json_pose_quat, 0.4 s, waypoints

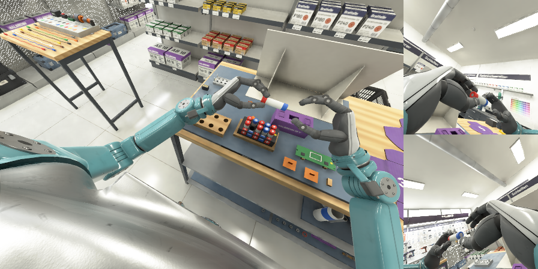R 473 -70 217, 1 100 0, 76 -1 65, 34, tips 15 22 124, 24 71 125, 6 71 125. L 474 30 216, -1 -100 0, -77 1 -64, 10, tips 15 -34 124, 24 -59 125, 6 -59 125. Base. Camera 137 34 476, 50 27 -82, 47 -88 0
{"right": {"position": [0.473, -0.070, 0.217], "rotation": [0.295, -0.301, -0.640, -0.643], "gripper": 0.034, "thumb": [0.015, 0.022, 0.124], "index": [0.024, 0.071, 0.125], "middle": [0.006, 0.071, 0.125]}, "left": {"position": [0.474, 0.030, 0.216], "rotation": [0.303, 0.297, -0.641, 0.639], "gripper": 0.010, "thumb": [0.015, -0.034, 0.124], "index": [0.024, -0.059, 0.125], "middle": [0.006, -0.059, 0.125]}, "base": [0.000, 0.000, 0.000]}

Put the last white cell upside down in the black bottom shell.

{"right": {"position": [0.474, -0.034, 0.214], "rotation": [0.303, -0.296, -0.626, -0.655]}, "left": {"rotation": [0.303, 0.298, -0.642, 0.639], "gripper": 0.000, "thumb": [0.016, -0.048, 0.120], "index": [0.023, -0.051, 0.123], "middle": [0.006, -0.054, 0.122]}}
